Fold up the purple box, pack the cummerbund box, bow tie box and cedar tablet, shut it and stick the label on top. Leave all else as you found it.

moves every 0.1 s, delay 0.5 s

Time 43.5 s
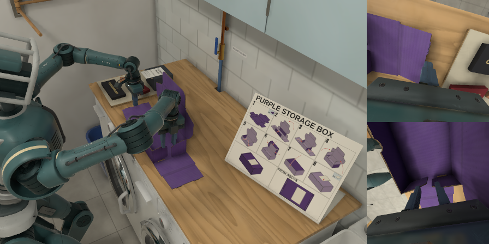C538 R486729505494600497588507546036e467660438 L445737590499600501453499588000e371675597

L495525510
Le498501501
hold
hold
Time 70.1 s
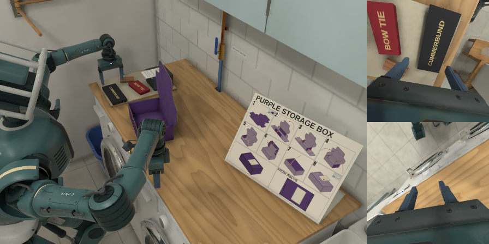C538 R478715446500600500488500599055e460658374 L412729629500600500413500451092e347683591

hold
hold
L499515497500500500497
L497529494
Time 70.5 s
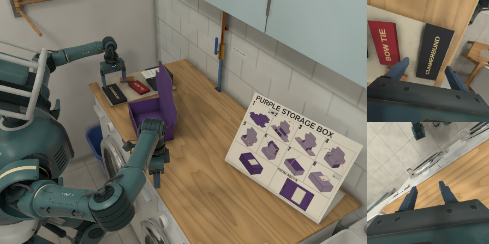C538 R478715446500600500488500599055e460658374 L416729622500600500412500452092e347683591

L496533493
L497526494500501500500
L498515497
L499506499500500500496
hold
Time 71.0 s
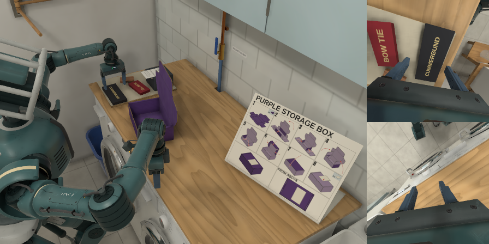C538 R478715446500600500488500599055e460658374 L416733621500600500412500452089e347683591

L500499500500500500496
L500499500
L500500500500500500496
L500500500
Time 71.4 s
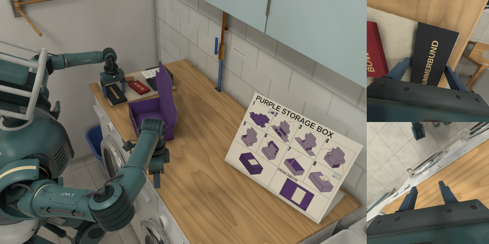C538 R478715446500600500488500599055e460658374 L414742619500600500412500452085e345685591

L500500500500500500496
hold
L500500500500500500496
hold
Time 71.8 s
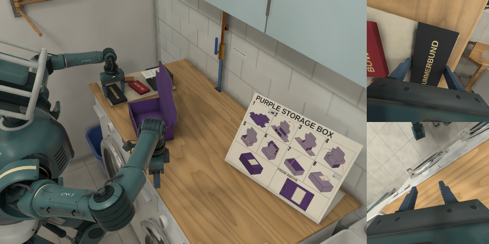C538 R478715446500600500488500599055e460658374 L414742619500600500412500452077e345685591

L500496500500500500496
L500479500
L502460499
L506447494
L512446487500501500500
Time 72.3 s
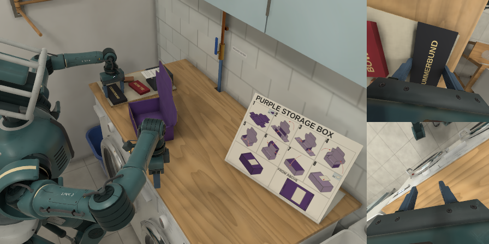C538 R478715446500600500488500599055e460658374 L414742619500600500412500452074e345685591

L524461473500503500500
L536481460500505500500
L542495453500506501500e530481501
L543501452500505500500e533481500
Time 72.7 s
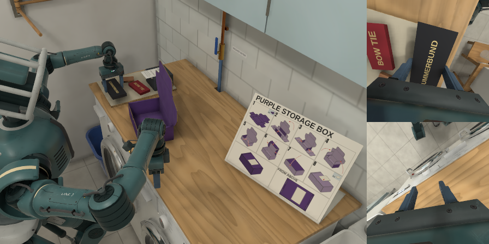C538 R478715446500600500488500599055e460658374 L415734619500600500412500452073e345684591

L543501452500505499500
L543502451499505500500
L543502451499505500500
L542502451500505500500
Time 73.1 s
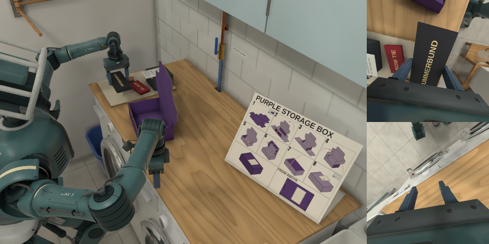C538 R478715446500600500488500599055e460658374 L426718606500600500410500457073e352680592

L539504450500505499500e543487487
L536506449500504499500
L527509452
L517510458
